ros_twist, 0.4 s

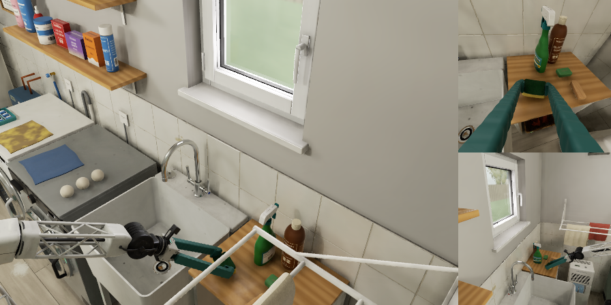R 685 -204 63, 69 -24 -68, -34 -94 0, 78. Camera -10 -897 1300, 59 55 -59, 68 -73 0

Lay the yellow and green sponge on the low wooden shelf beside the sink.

twist: {linear: {x: 0.000, y: -0.002, z: -0.054}, angular: {x: 0.00, y: 0.00, z: 0.00}}
gripper: {position: 0.077}
